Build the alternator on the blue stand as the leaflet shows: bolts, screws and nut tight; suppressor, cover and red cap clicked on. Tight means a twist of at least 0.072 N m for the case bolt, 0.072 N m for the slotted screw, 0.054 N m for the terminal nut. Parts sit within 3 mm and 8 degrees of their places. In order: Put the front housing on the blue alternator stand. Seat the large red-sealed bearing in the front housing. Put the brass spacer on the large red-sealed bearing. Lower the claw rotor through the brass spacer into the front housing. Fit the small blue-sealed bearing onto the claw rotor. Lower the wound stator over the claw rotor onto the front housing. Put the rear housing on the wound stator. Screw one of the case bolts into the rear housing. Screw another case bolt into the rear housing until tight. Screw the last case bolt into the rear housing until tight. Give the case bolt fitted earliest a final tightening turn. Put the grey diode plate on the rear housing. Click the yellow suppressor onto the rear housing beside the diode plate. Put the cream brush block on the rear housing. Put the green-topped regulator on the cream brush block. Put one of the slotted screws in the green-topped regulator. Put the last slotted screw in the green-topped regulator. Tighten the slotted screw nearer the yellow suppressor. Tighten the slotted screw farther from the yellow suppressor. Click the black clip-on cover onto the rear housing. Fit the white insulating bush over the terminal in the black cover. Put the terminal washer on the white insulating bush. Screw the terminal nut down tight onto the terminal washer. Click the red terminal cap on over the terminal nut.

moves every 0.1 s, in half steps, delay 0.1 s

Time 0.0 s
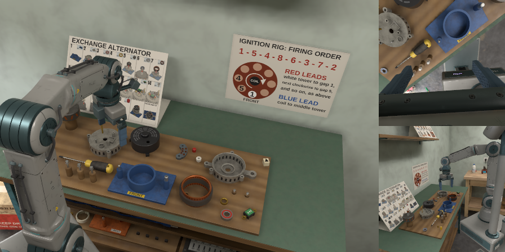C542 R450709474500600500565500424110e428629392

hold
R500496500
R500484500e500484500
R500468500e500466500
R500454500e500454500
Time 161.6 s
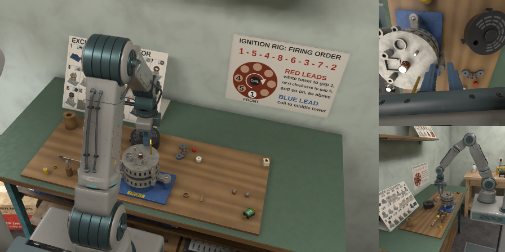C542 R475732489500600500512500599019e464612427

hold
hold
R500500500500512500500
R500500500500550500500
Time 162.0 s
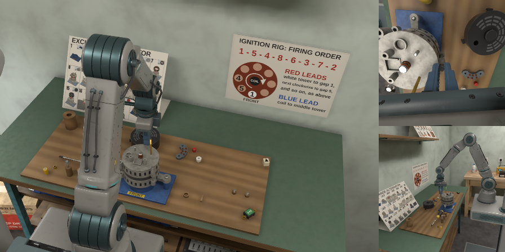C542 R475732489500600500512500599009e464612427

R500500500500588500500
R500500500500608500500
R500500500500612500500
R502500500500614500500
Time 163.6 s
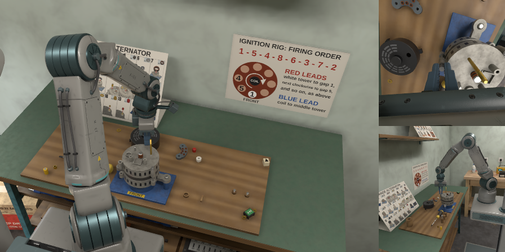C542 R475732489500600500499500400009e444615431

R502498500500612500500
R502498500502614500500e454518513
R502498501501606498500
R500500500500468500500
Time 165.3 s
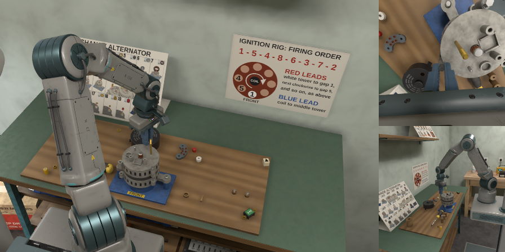C542 R475732489499600500435500424009e437617434

hold
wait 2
R500498500
R500490500500500498500
R500480498500498498500
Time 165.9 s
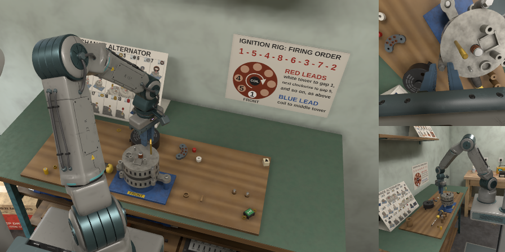C542 R475732489499600500434500424019e437618434

R487472497500488500500
R472468496500474500500
R443480495500452500500
R418496491500432500506
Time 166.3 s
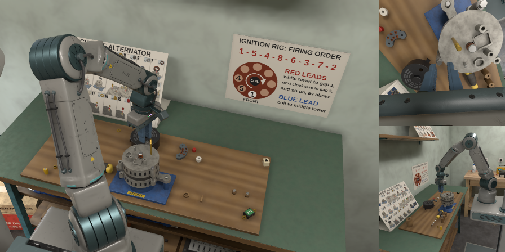C542 R473727489500600500441500419019e437615429

R401512491500418500500
R399518490500412500500
R397524490498412500500
R396528488498412500500
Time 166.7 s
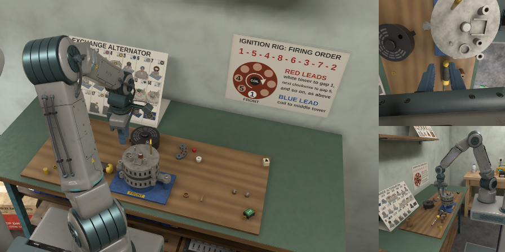C542 R454728486500600501492501400025e436612422

R397530490500412500500
R397528490500412500500
R397528490500414502500
R399528490500416502500
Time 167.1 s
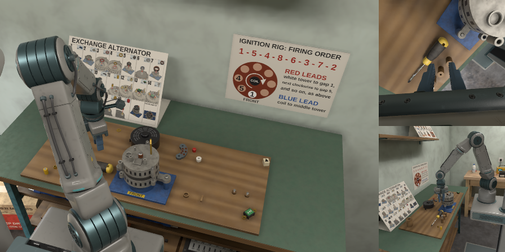C542 R433734484500600500553500415025e432613422

R407526490500420500500
R418524491500428500500
R436524493500446502500
R456526496500462502500
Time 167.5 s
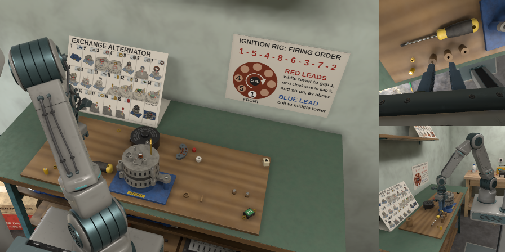C542 R413740481500600501591500458025e427615424

R477522497500480500500
R491518498500492500500
hold
R502504500
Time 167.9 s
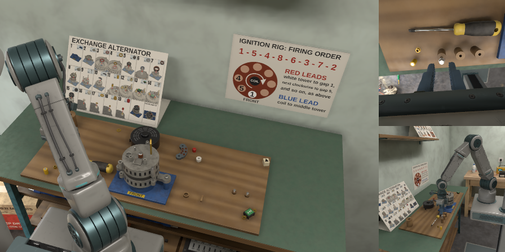C542 R407744480500600501597500475025e424618427

hold
hold
R500516500498504500500
R500530500498508500500
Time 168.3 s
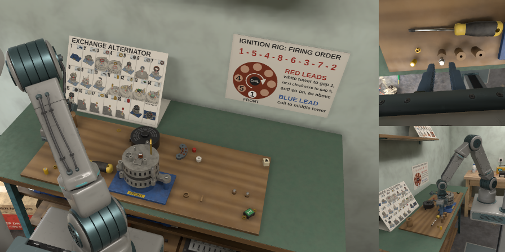C542 R407745480500600501597501475025e424618427

R500532500
R500522500500504500500
hold
hold
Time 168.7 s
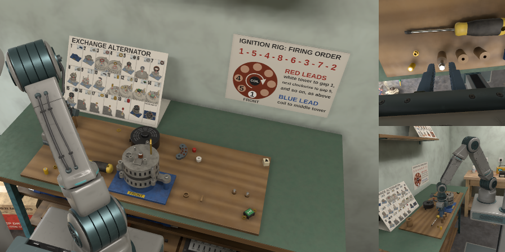C542 R407750480500600500596500471025e422621431

hold
R500500500500500500475
hold
hold
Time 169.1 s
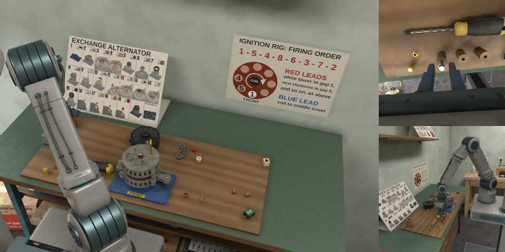C542 R407751480500600500596500471017e422621431

hold
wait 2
R502480500
R502460500
R500446500
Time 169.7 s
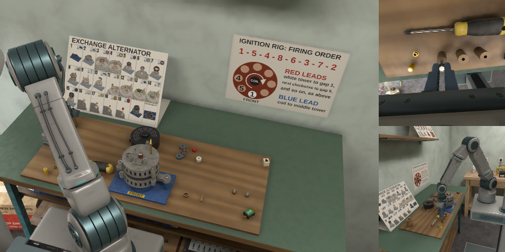C542 R407750481500600500596500471009e422620430

R502444500500498500500
R506446499500488500500
R513450495500472500500
R529462491500448500500
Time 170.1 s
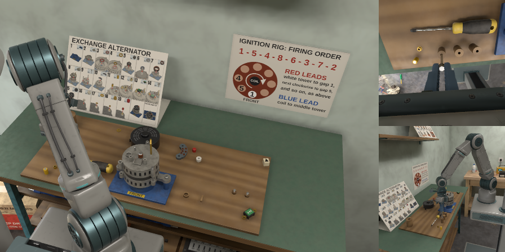C542 R408738480499600500596501474009e427615424

R542470488500426500500
R550474486500414500500
R552474485500408500500
R552474483500406498500
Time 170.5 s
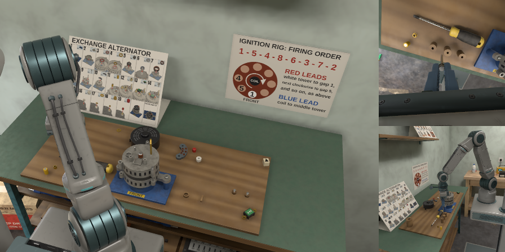C542 R415731478499600500598501521009e436611419

R552472485500406498500
R552472483500406500500
R552474483500406500500
R552474483500406500500
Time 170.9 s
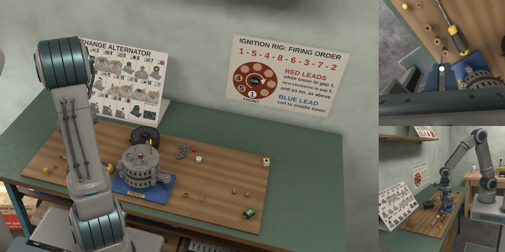C542 R426726475500600500564500577009e445607414

R552474485500406498500
R552472485500406498500
R550472486500404500500
R552474483500404500500
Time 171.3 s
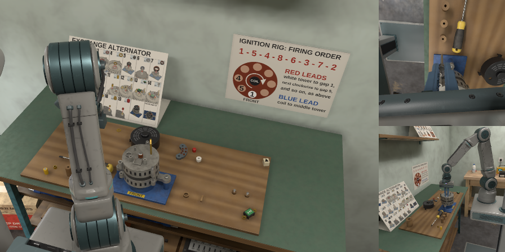C542 R437720472500600500502500600009e451605407

R552474483500406500500
R550474484500410498500
R546476487500414498500
R540480488500426500500
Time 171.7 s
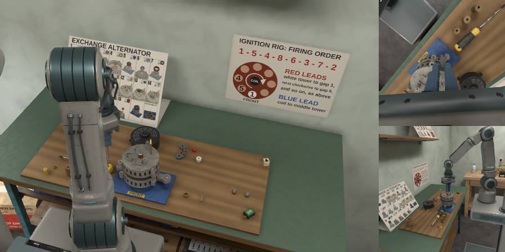C542 R447715469500600501440499580009e454603399

R533484490500438500500
R525498492500456500500
R516510496500470500500
R508518498500484500500
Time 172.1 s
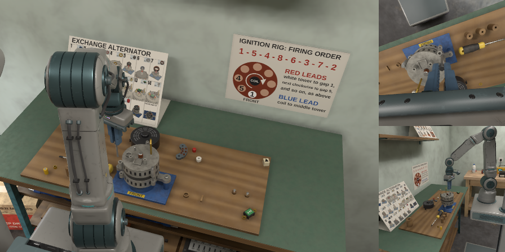C542 R454712467500600501411500545009e455603395

R504516499
R502510500
R500504500
hold
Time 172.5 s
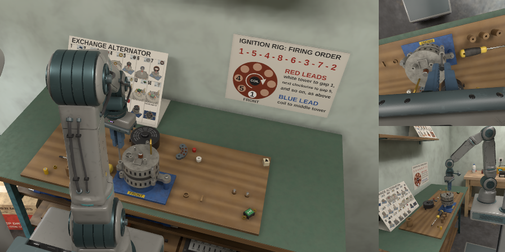C542 R455715467500600501408500539009e456603397

hold
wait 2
R500504502
R500508502
R500510502
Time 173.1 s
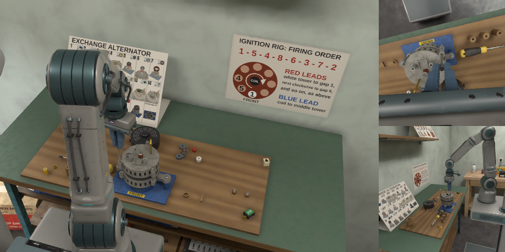C542 R455715467500600501408500539009e456603397

R500510500
R501512498
R500512498
R500512500
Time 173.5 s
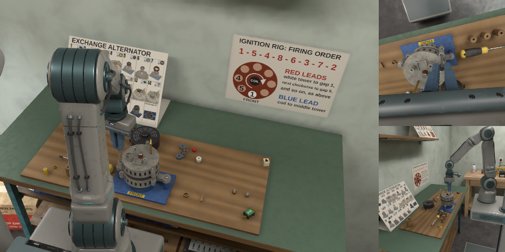C542 R455718467500600501408500539009e455603399

R500512500
R500512500
R500512500
R500512500
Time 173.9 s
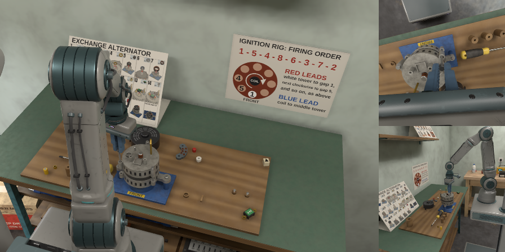C542 R455720467500600501408500539009e455604401

R500512500
R500512500
R500512500
R500512500
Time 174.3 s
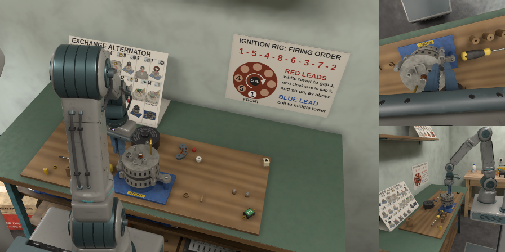C542 R455723467500600501408500539009e455604403

R502512500
R502512500
R500512500
R500512500e491502513
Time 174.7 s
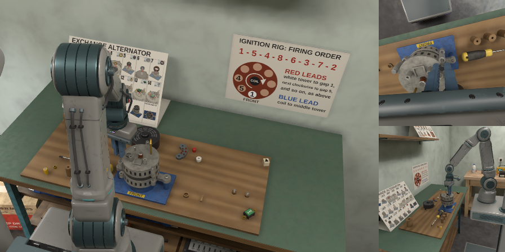C542 R456725467500600501408500539009e455604405

R500512500e491502513
R500512500e497502511
R500512500
R500510500
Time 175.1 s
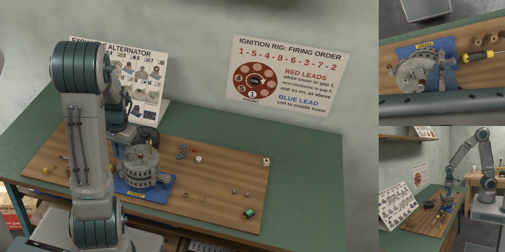C542 R455728467500600501408500539009e454605407

R500510500
R500512500
R500512500
R500510500
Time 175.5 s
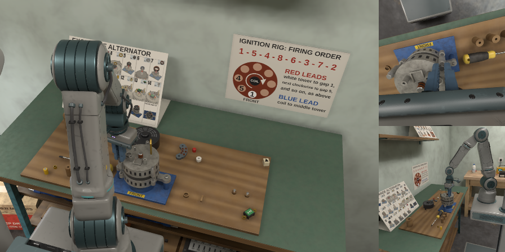C542 R455730467500600501408500539009e454605410

hold
R500500500
hold
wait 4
R500500500500544500500
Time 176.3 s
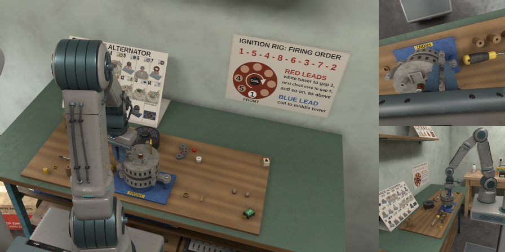C542 R455731467500600501408500539009e454606410

R500500500500588500500
R500500500500610500500
R500500500500612500500
R500500500500614500500
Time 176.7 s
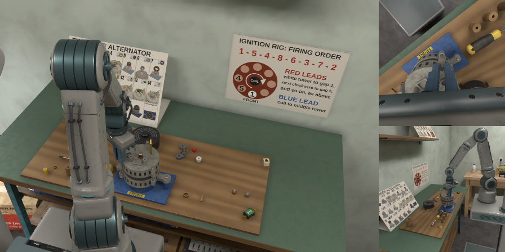C542 R455731467500600501438500578009e453606410

R500500500500612500500
R500500500500612500500
R500500500500612500500
R500500502500612500500
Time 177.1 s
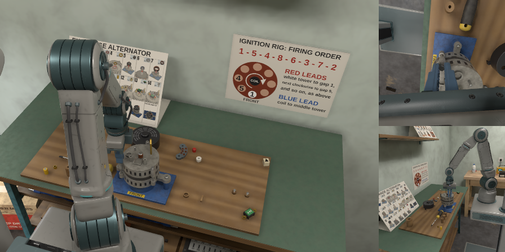C542 R455731467500600500513500599009e452606410

R500500502500612500500
R500500502500614500500
R500500502502614500500
R500500502502612500500e484502500
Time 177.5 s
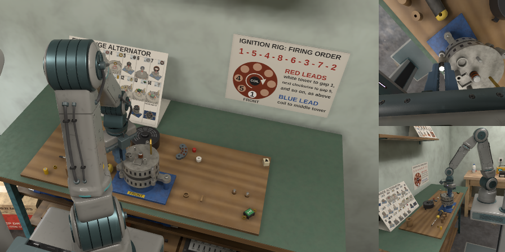C542 R455731467500600500580500560009e450606411

R500500502502612500500
R500500502500612500500
R502500501502612501500
R502500501502612500500
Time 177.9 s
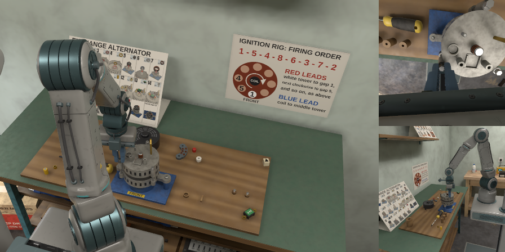C542 R455732467500600500599500484009e447606411

R503500503502614500500
R502498501500614500500
R502498501500612500500e478502501
R502498501502612500500
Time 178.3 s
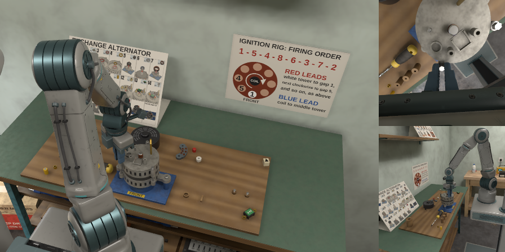C542 R455732467500600500557500418009e445606411

R502498501502612500500
R502498501502612500500
R504498501500612500500
R504498501500614500500
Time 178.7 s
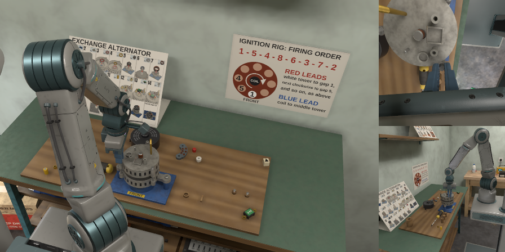C542 R455732467500600500481500402009e440607411

R504498501500614498500
R504498501501612498500e455510503
R504498501501604498500
R502498501501568498500
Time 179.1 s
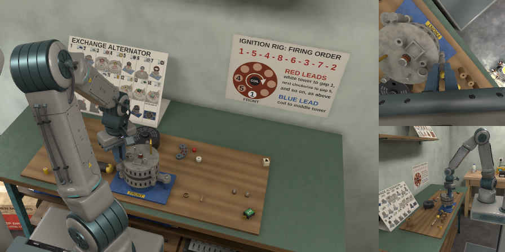C542 R455732467499600500416500446009e433608412

hold
R502498500500504500500
hold
hold
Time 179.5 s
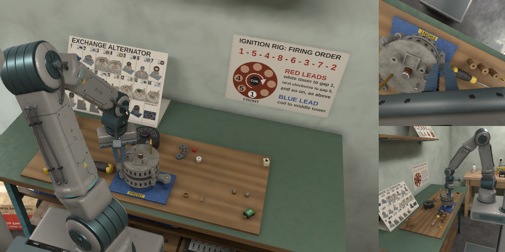C542 R455732467500600500403500474009e429610412

R502498500500526500500
R502498500500552500500
R502498500500566500500
R502498500500562500500
